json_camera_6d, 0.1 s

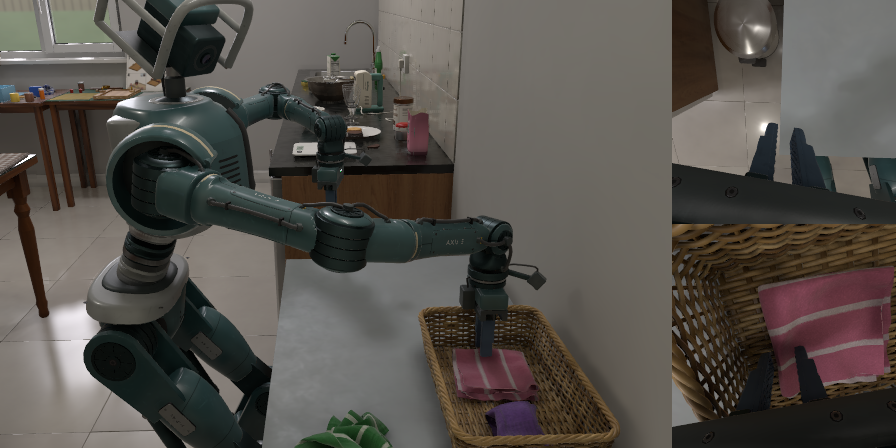R 268 220 1088, 2 96 28, 1 28 -96, 24. L -11 -32 1496, 1 93 36, -17 35 -92, 16. Base. Camera 1395, -1 -93 -36
{"right": {"position": [0.268, 0.220, 1.088], "rotation": [1.000, -0.019, 0.002, 0.007, 0.282, -0.959], "gripper": 0.024}, "left": {"position": [-0.011, -0.032, 1.496], "rotation": [0.986, 0.049, -0.160, -0.167, 0.352, -0.921], "gripper": 0.016}, "base": [0.000, 0.000, 0.000]}

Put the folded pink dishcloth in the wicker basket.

{"right": {"position": [0.268, 0.212, 1.091], "rotation": [1.000, -0.021, 0.001, 0.008, 0.313, -0.950], "gripper": 0.024}, "left": {"position": [-0.011, -0.031, 1.496], "rotation": [0.986, 0.049, -0.160, -0.167, 0.352, -0.921], "gripper": 0.016}, "base": [0.000, 0.000, 0.000]}
